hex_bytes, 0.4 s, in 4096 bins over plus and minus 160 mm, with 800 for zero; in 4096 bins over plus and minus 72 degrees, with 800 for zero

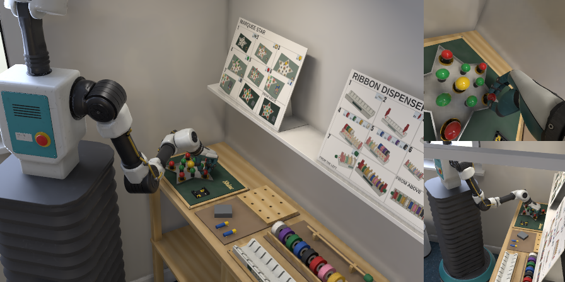R -12 1111 1723, 2 100 1, 74 -2 67, 13, tips 14 32 124, 24 59 125, 7 60 125, -10 43 56, -22 41 51. Base. Camera 1160, 1 49 87, 100 -1 0

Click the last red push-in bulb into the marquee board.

7F78027D2800800800FF4800800800800800800800800800800800800800800800800800800
